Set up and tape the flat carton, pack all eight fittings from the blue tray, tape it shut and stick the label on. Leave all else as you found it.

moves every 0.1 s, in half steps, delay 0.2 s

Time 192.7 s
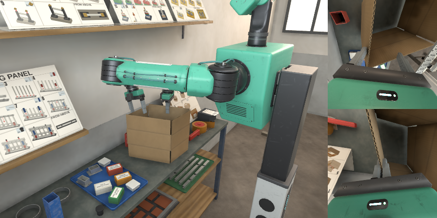C522 R507638571501600500466500406003e587599615 L466629549522596481575471441076e453550469

R492508484498538501500 L481526539528500534460
R494506489500524503500 L483522527534500545476
R499506496501512502500 L490520510540500552494e494476477
R500504497 L505514496544502557500e493476472
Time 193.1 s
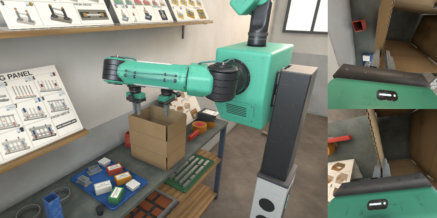C522 R505640567501600499440500420003e584602612 L462635558502600498578497438012e453550471

L520514483544502557500e494496477
L531516477544502557500e494528484
L534520475544502554500e495554494
Re499500498 L534524475541500549500e501568504
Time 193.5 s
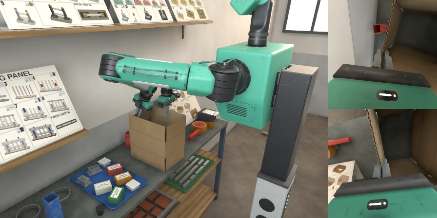C522 R505641567501600499439500421003e584603611 L463638557463589527569546444009e452546466

L537528475533500537519e506570513
L538536474507500505500
L534540475479500471525
L526534478461500452500
